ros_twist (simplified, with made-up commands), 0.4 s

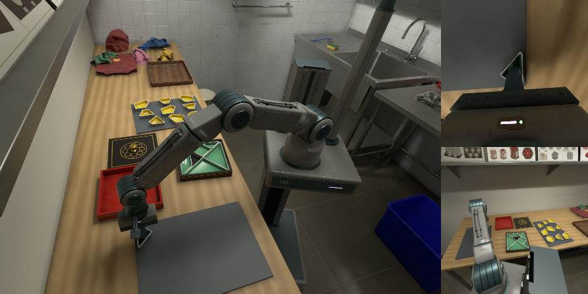R 414 -551 33, 0 -1 -100, 40 -92 0, 0. Base. Camera 839 -302 802, -77 -2 -64, -8 99 6

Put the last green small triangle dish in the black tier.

twist: {linear: {x: 0.000, y: 0.000, z: -0.010}, angular: {x: 0.00, y: 0.00, z: 0.00}}
gripper: {position: 0.015}
cmd_vel: {linear: {x: 0.000, y: 0.000}, angular: {z: 0.000}}
